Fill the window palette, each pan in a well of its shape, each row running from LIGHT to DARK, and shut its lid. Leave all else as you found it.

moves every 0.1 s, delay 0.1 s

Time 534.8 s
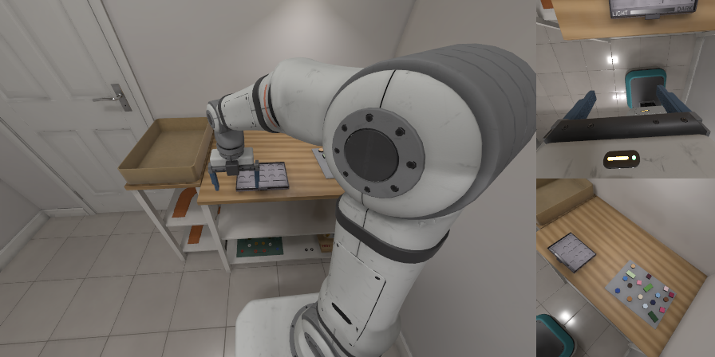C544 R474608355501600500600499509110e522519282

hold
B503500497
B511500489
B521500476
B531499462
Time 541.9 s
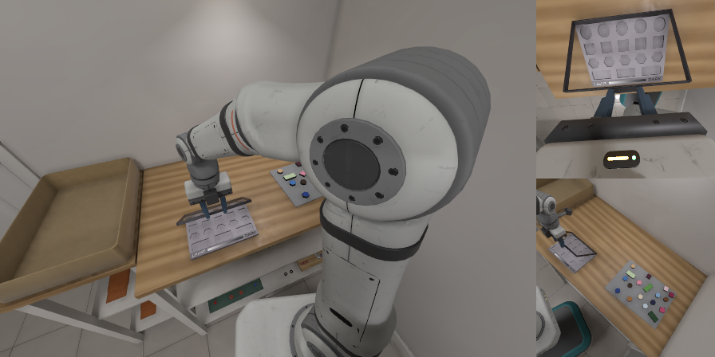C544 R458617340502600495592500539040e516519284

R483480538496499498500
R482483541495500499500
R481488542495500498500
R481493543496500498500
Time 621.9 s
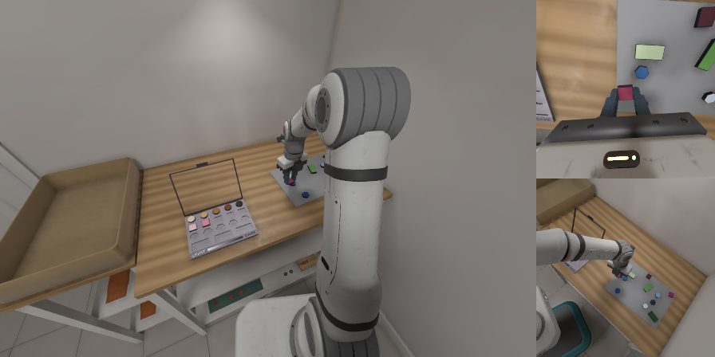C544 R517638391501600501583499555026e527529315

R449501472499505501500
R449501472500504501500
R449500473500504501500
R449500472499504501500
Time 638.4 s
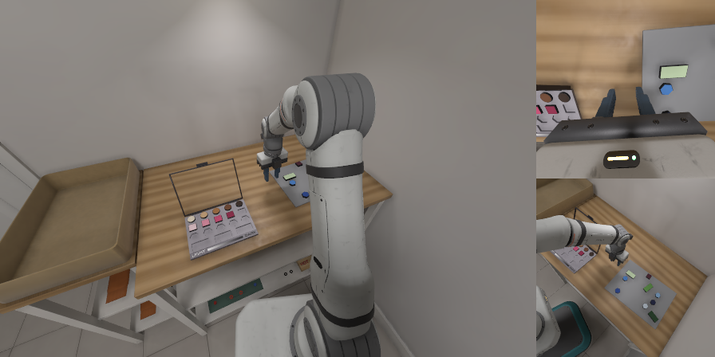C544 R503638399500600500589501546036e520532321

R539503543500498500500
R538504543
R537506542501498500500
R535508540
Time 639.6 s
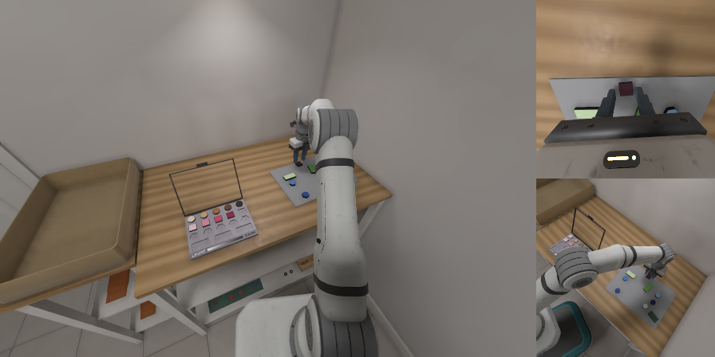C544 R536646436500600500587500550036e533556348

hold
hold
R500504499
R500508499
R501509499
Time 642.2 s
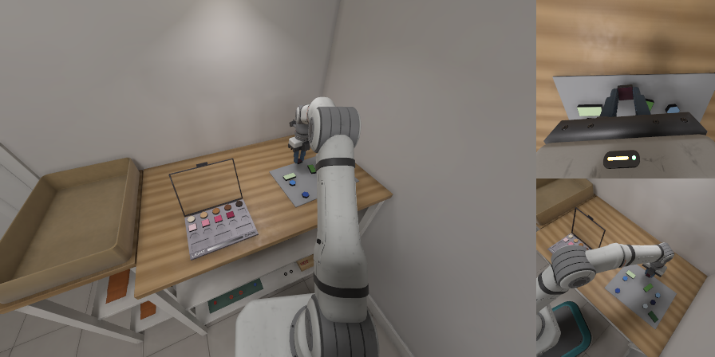C544 R534643433500600500587500550026e532554347

R466485460
R461494456499502500500
R460498455499503501500
R461500455499503501500
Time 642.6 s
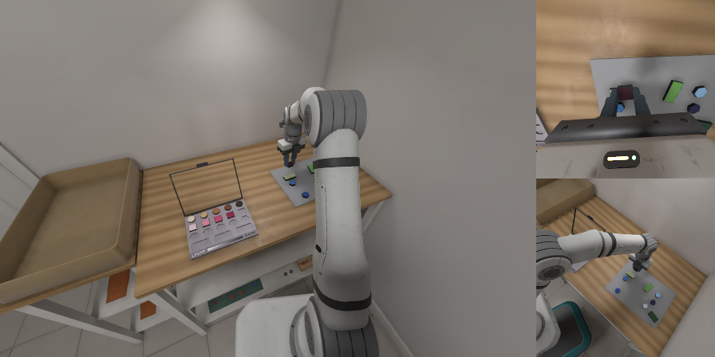C544 R520638417501600500588499548026e527542335

R461500455500503500500
R461500456500502500500
R460500456499502500500
R461500455499503501500
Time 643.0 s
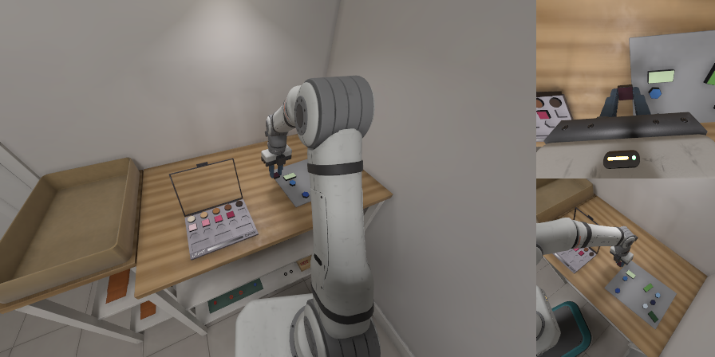C544 R504638399500600501589499545026e521533322

R460501455499503501500
R461501455499503501500
R461502456
R463504458500502500500
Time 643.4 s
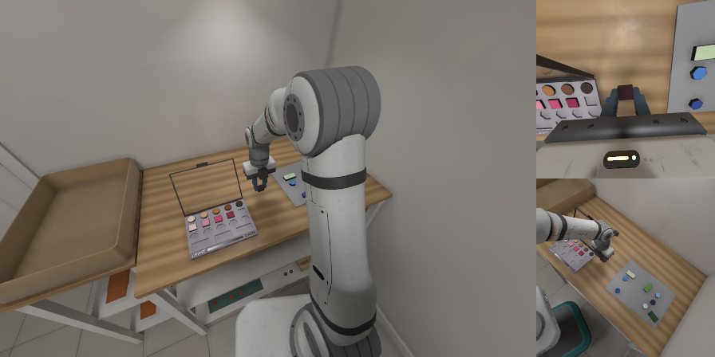C544 R488639381500600500591500541026e516528311

R466507461
R472512468
R479515477
R488514487
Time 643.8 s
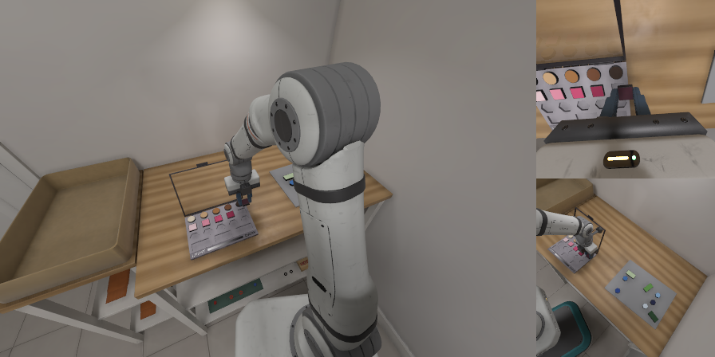C544 R475642367500600501592499540026e511526304

R495511494
R499506498
hold
hold
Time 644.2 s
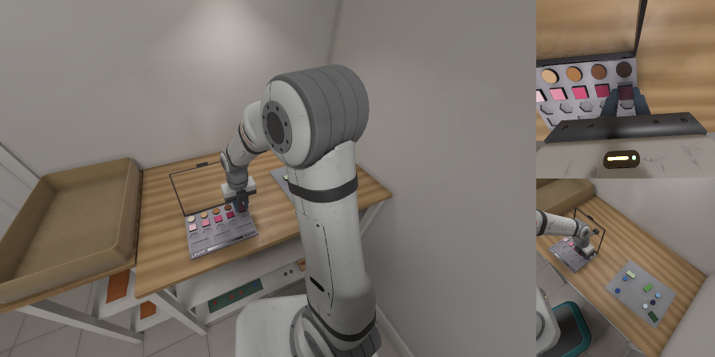C544 R473646364500600500592500540026e509526304

hold
hold
R500500500
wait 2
R500503500
R500505500
R500506500
R500505500
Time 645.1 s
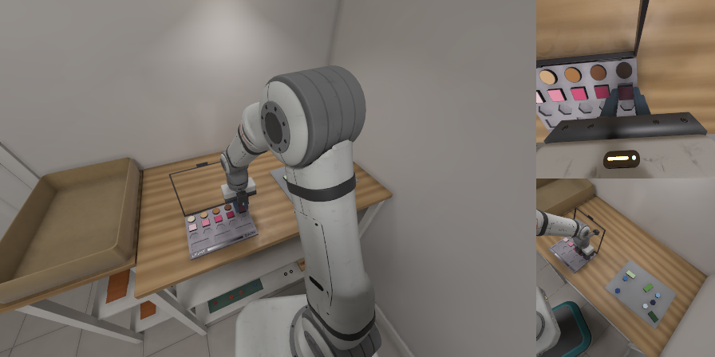C544 R473648364500600500592500540026e509527305

R500504500
R500504500
R501504500
R501504500
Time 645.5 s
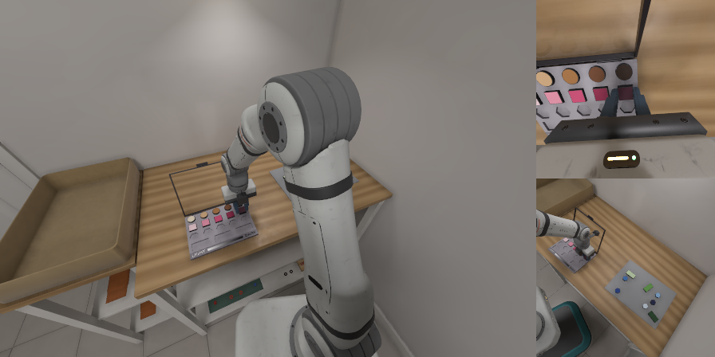C544 R472649364500600500592500540026e508527306

R500502500
hold
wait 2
R500500500500500500510
R500500500500500500506
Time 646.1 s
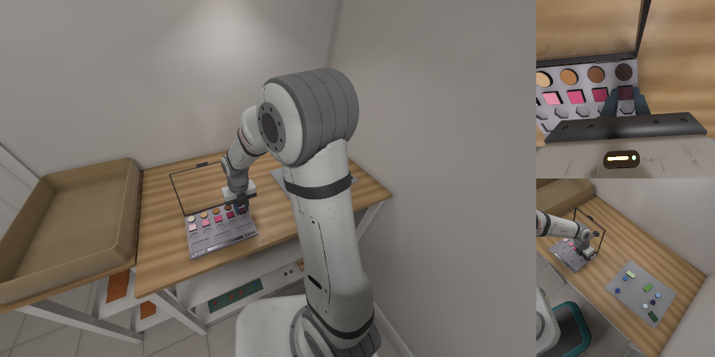C544 R473650364500600500592500540026e508528307

hold
hold
hold
hold
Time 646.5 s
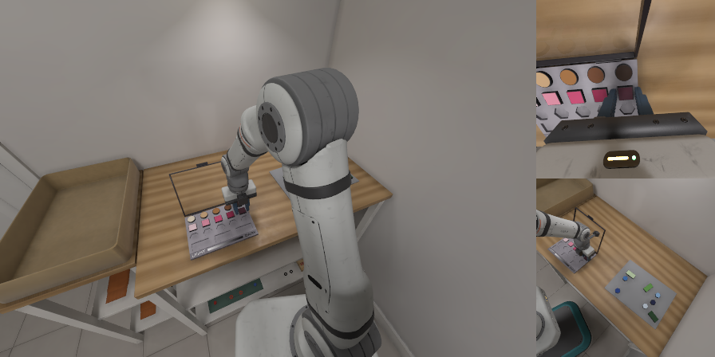C544 R473650364500600500592500540032e508528307

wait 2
R500492500
R503484501
R513476505
R526475511500501500504
R540480518
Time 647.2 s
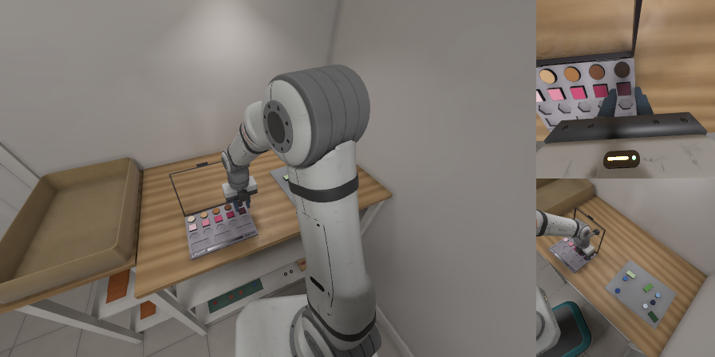C544 R475645365500600500592500540032e510526304

R548488523
R553495525500501500500
R554497525
R554499524500501499500
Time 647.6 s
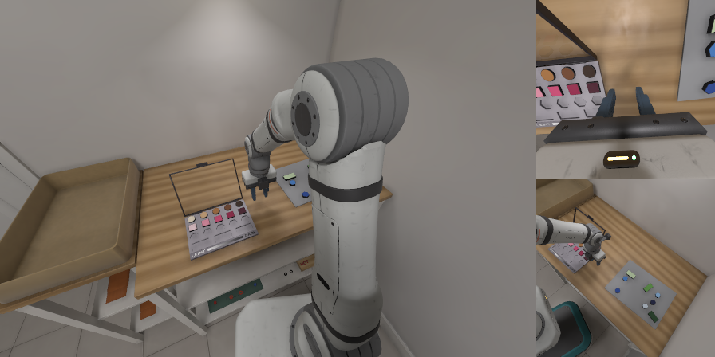C544 R493639373499600500592501539036e518524304

R554500525500501499500
R554500525
R554500525500501499500
R554500524500501499500
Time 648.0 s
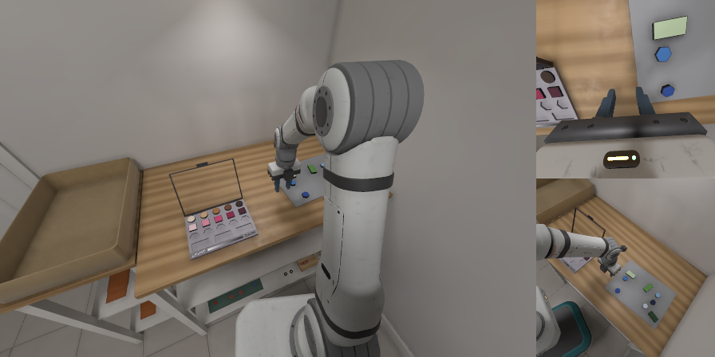C544 R514639383499600500593501537036e525526309

R554500525501502499500
R554500525
R554500525
R554501525500501499500
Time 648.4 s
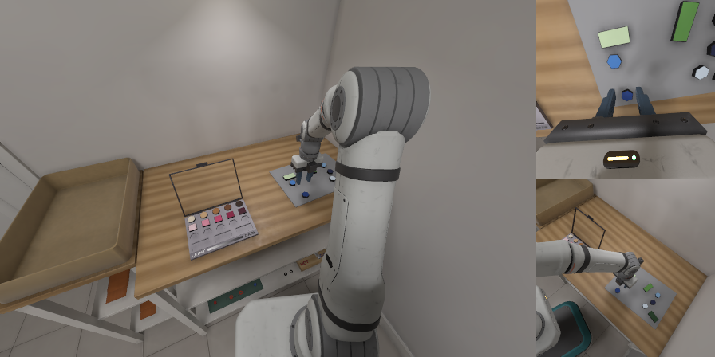C544 R536638393500600500594500535036e533529316

R554501525
R551504523
R547507521
R538512517500501500500
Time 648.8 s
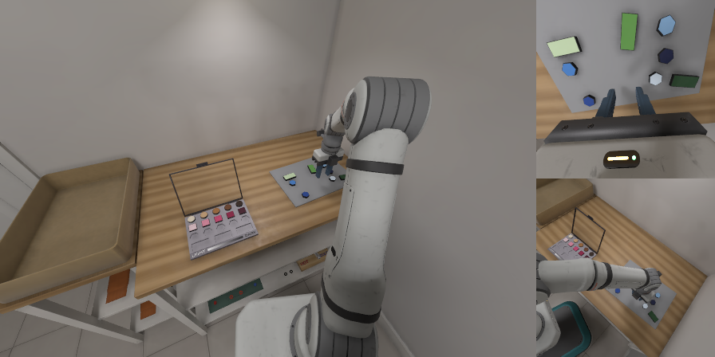C544 R558639403500600500594500535036e542535324

R528514513
R516514507
R507511503
hold
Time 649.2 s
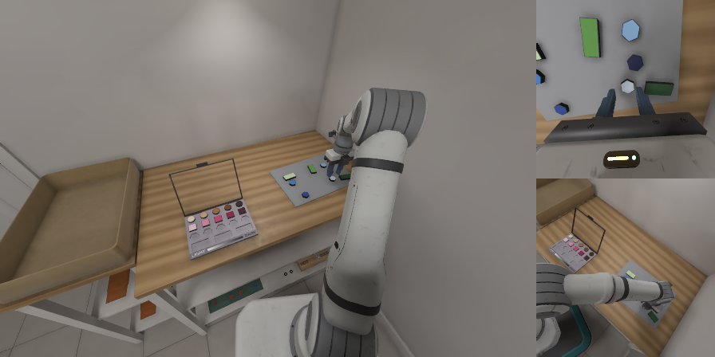C544 R570644408499600499594501534036e548541331

hold
R500500500
hold
hold
R500504500500499500500
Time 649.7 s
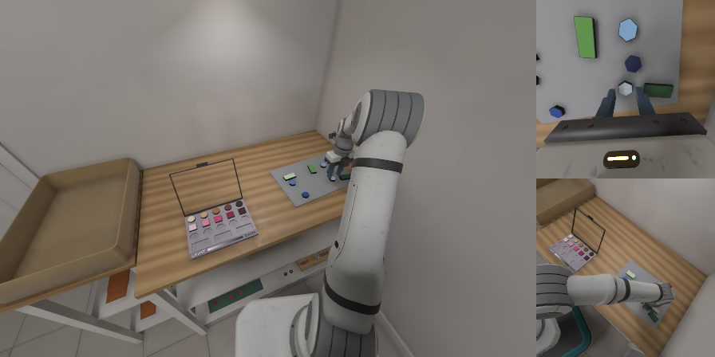C544 R571646409500600500594500534036e549541331

R499508500
R499510500500499500500
R500508500
hold
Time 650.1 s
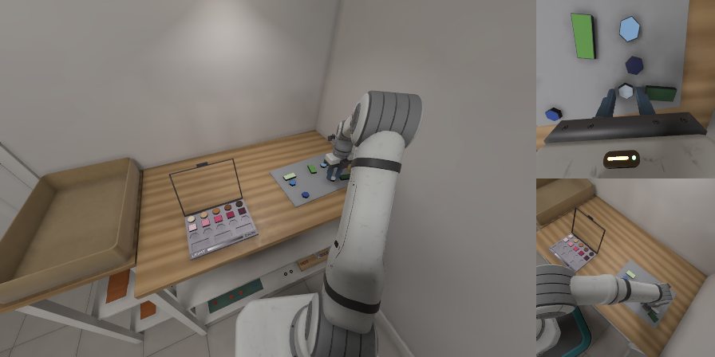C544 R570649409500600500594500535036e549542332

R500502500
hold
R500500500500500500487
hold
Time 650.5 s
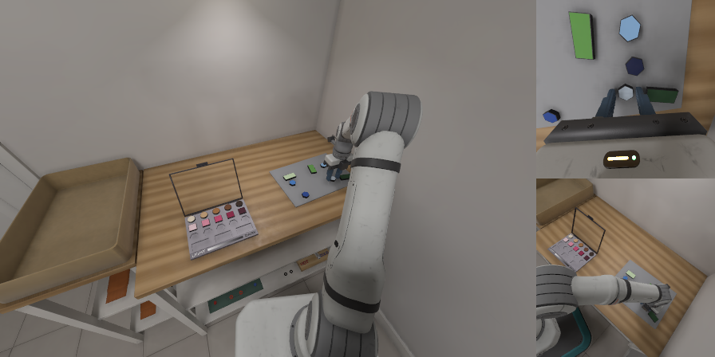C544 R570650409500600500594500535036e549542333

hold
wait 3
R500500499500500500495
hold
hold
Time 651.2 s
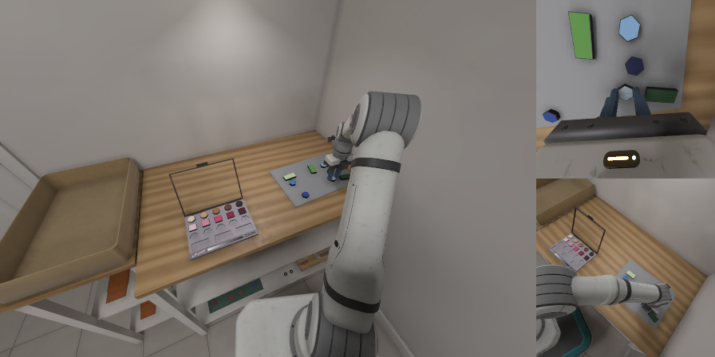C544 R571650409500600500594500535026e549542333

R500500500
hold
R500496500
R500489500
R494480497
R484473492500501500500
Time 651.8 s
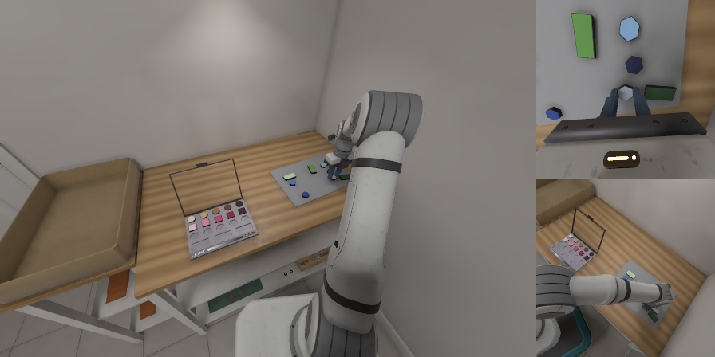C544 R571647408500600500594500535026e549542332

R471474485500502500500
R459481478500503500500
R451490474500503500500
R448496472500504500500
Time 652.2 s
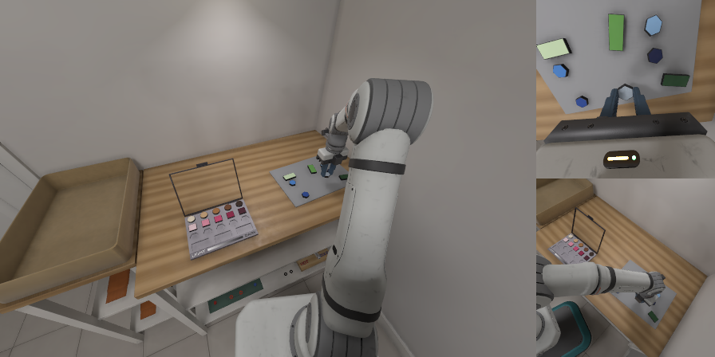C544 R558638402500600500595500532026e543535324

R448498472499505501500
R448499472499505501500
R447500472500506501500
R447501472500506501500
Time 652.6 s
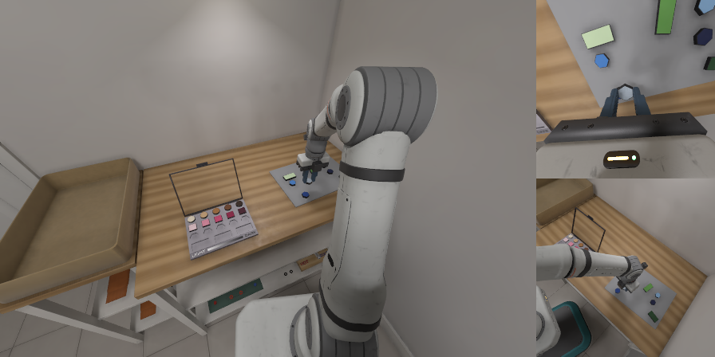C544 R536638391500600500597500526026e534528314

R448500472499506501500
R448500473499506501500
R448500473500506500500
R448500472500506500500
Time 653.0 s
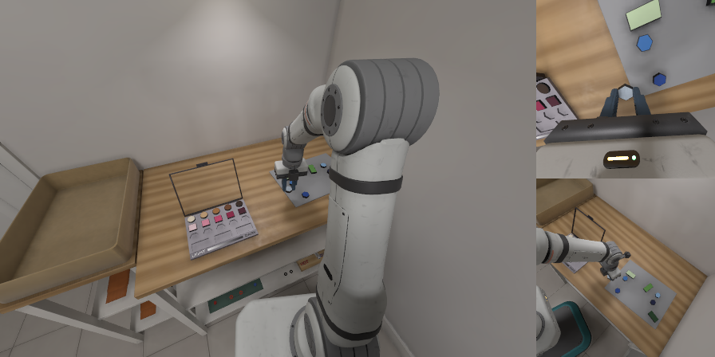C544 R515638379500600500599500517026e526525306

R448500473500506501500
R448501473499507501500
R448500473499507501500
R447500472499506501500
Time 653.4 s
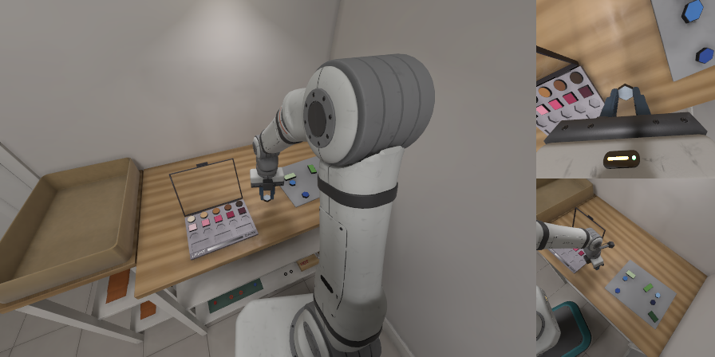C544 R494638368501600500600499508026e520523300

R447500472500506501500
R447501472500506501500
R448501473499506501500
R448500473499505501500
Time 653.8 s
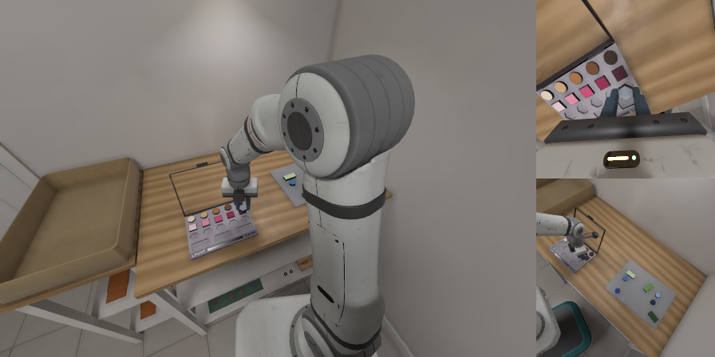C544 R473638357501600501600499499026e514523296

R447500473499505501500
R447501472499505501500
R449504473499504500500
R451506475500503500500
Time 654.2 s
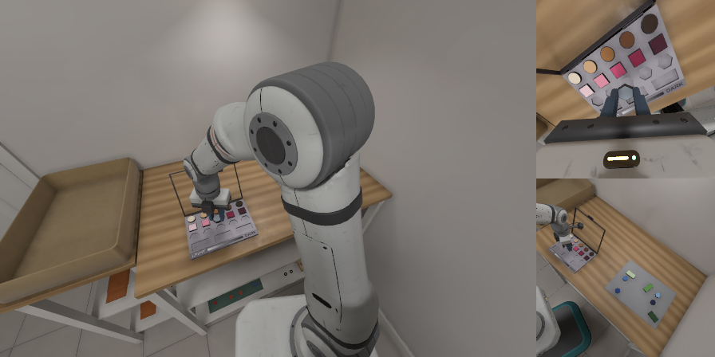C544 R452639346500600500600500492026e506524294

R457510479500503501500
R467514484
R479515490
R489513495
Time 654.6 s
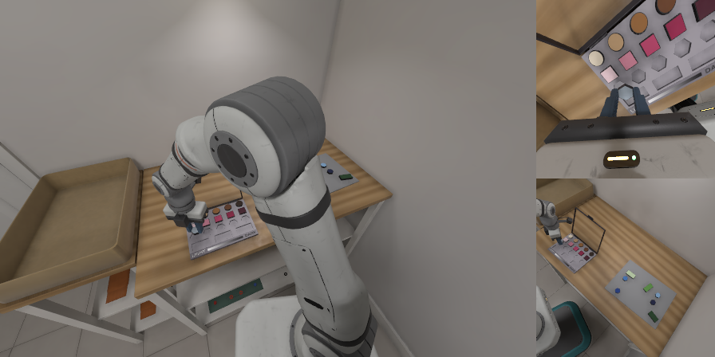C544 R436643338500600500599500489026e496527295

R496508498
hold
hold
R500500500
hold
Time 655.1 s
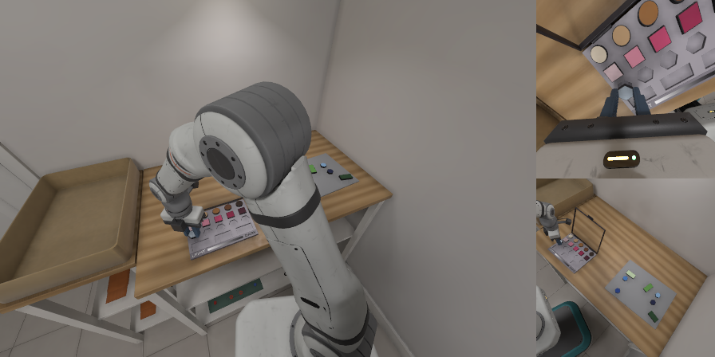C544 R434646337500600500599500489026e493529296

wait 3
R500503501
R499506501
R499507501
R500506500
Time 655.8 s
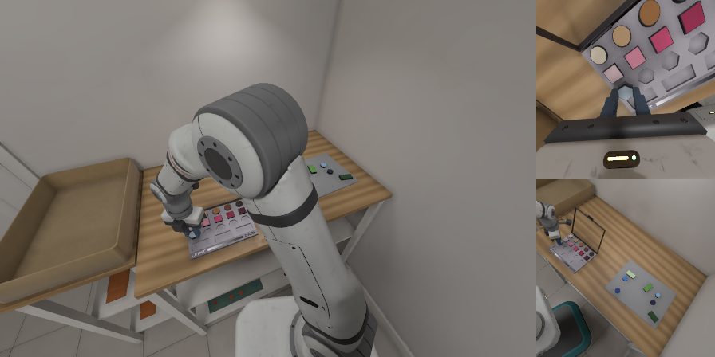C544 R434648337500600500599500489026e492529296

R500505500
R500504500
R500504500
R500503500
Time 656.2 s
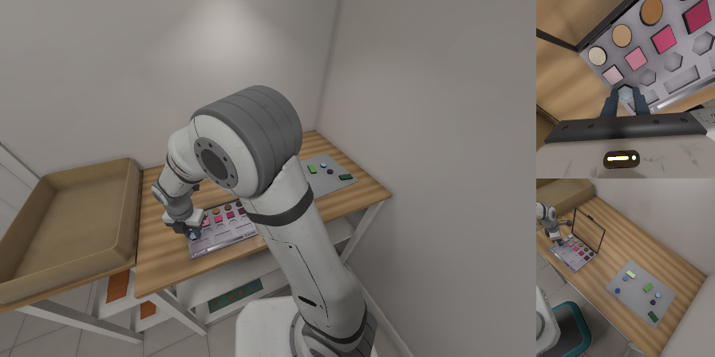C544 R434650337500600500599500489026e491530297

hold
hold
R500501500500501500510
R500501500500501500506
hold
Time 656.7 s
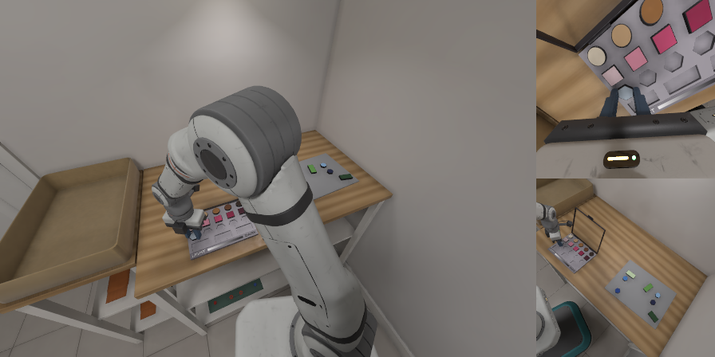C544 R434650338500600500599500488032e491530297

hold
hold
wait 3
R500493500
R502485502
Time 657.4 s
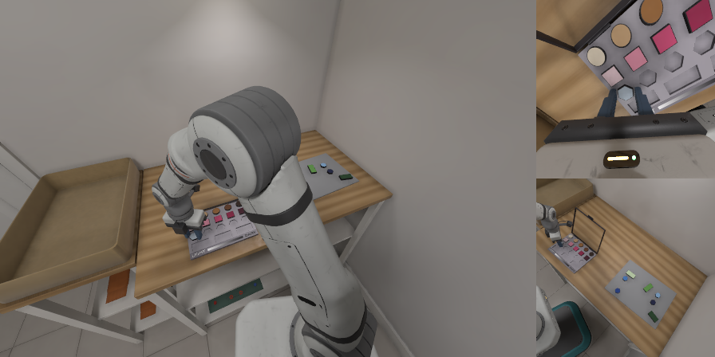C544 R434650337500600500599500488032e491530297

R511477508500499500500
R521475515500499500504
R533480524500499500500
R541487530500499500500
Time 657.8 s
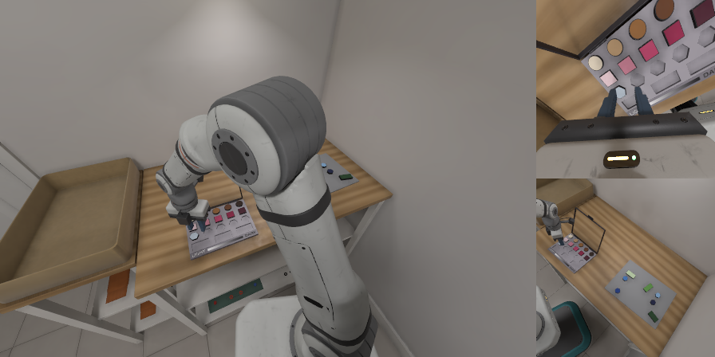C544 R440641342500600500599501489032e496527296

R546494534
R547497534500498499500
R547499534
R547500534501498499500
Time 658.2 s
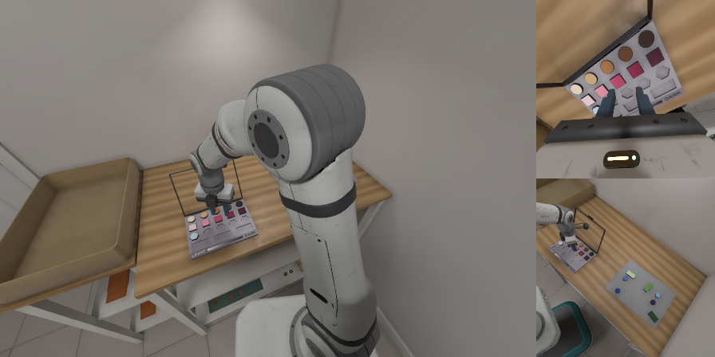C544 R458639355500600500600500491036e505525298

R546500534501498500500
R546500534501497500500
R546500534500497499500
R547500534500498499500
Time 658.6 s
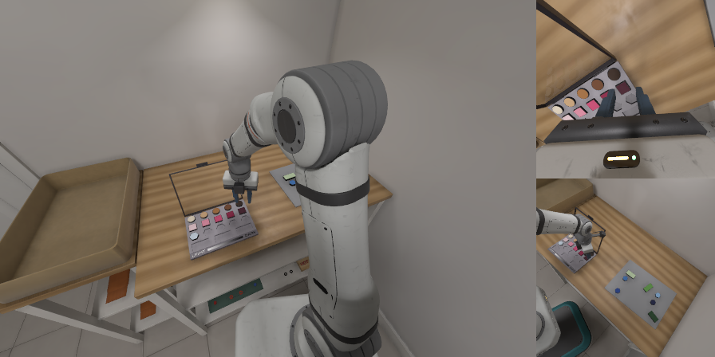C544 R477639369499600500600501495036e512525302

R547500535501498499500
R547499534501497499500
R546499534
R546500534500497500500
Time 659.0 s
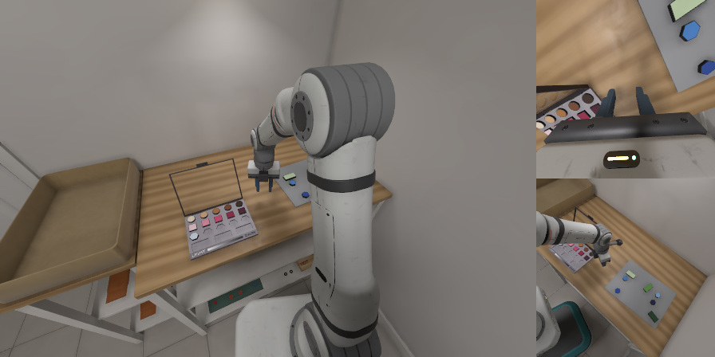C544 R496639382500600500600500498036e518526309

R547500535
R547500534501497499500
R546499534501498499500
R546499534501497499500
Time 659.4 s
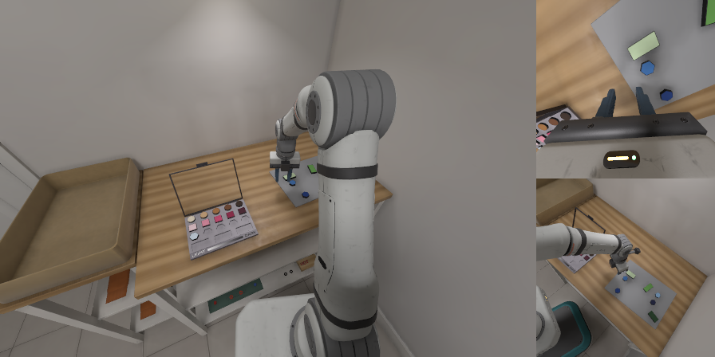C544 R515639396500600500600500502036e524530317

R547500534
R546500534500498500500
R546500533500498500500
R546500534
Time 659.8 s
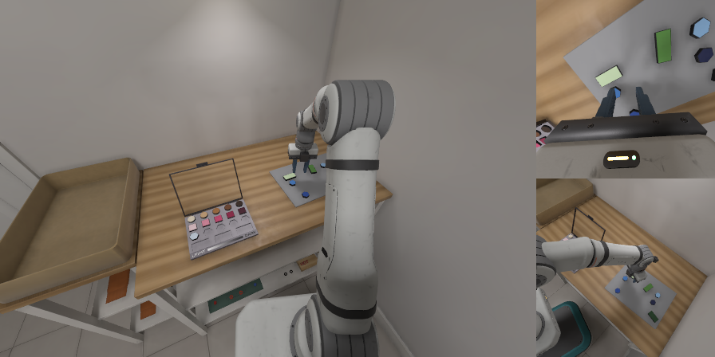C544 R534638410499600500600501505036e531535327

R546501534501498499500
R546502534501498499500
R544504531
R540507528500499500500
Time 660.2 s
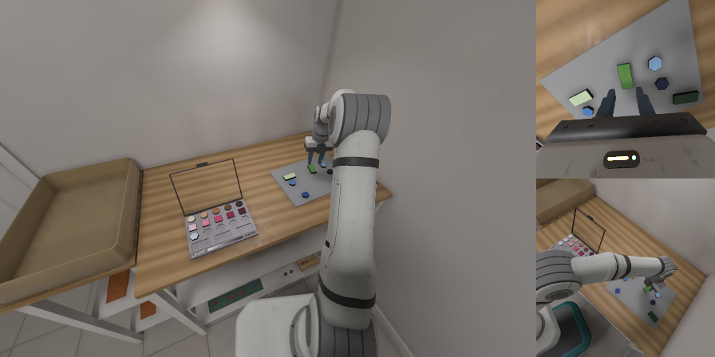C544 R553639423500600500600500507036e540544337

R532511523
R523514517
R513513510
R506510504
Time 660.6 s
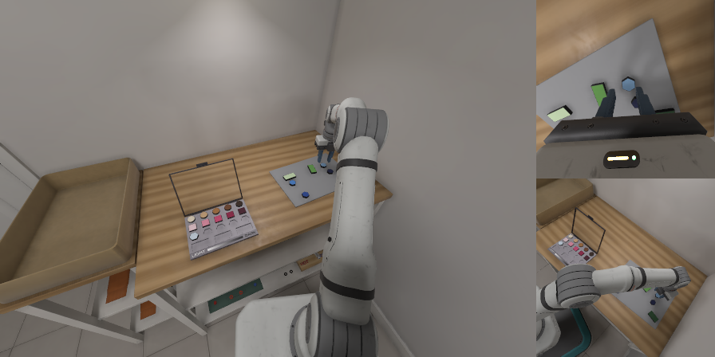C544 R565644432499600499600501508036e546555345

R502506501
hold
hold
hold
hold
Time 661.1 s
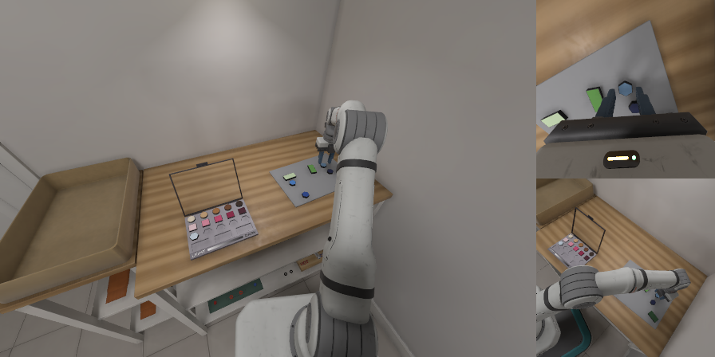C544 R566646432500600500600500508036e547557347

R500504500
R500508500
R500510499
R500508499
R500505500
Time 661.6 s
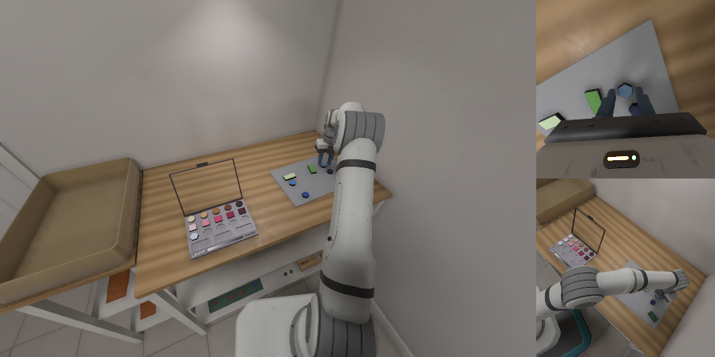C544 R566648432500600500600500508036e547557347

hold
hold
R500500499500500500487
hold
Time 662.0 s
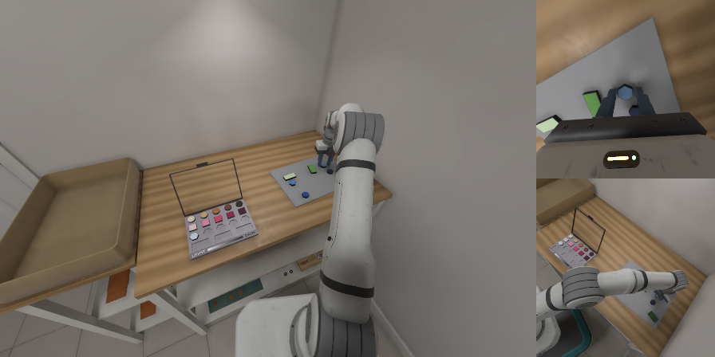C544 R566650433500600500600500508036e548558348

hold
hold
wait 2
R500492500500500500495
R498484499
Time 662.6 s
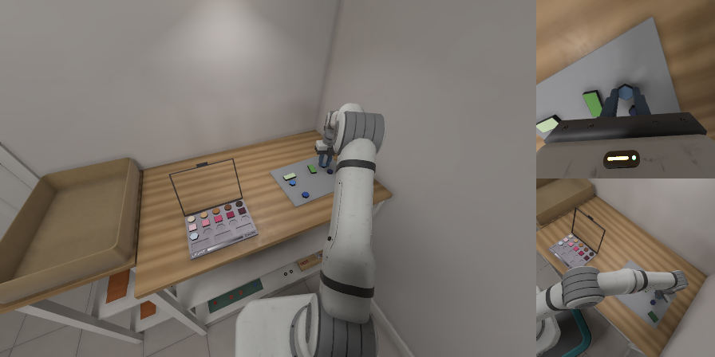C544 R566650432500600500600500508027e548558348

R491475493
R481473486
R468477476500501500500
R459485469
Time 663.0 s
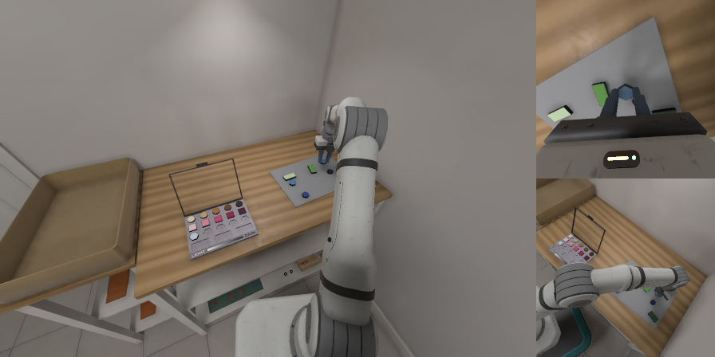C544 R562642430500600500600500508026e545552344

R455493466500502500500
R454496465500502500500
R453499465499502500500
R453500465499502500500
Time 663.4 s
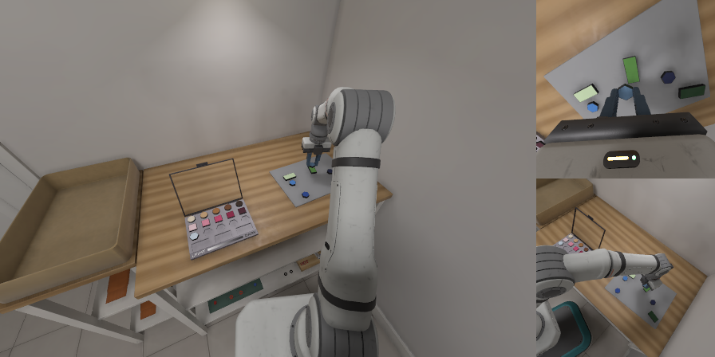C544 R545638417500600501600500506026e537540332

R454500465499503501500
R454500465500503501500
R454500465500503501500
R453500465
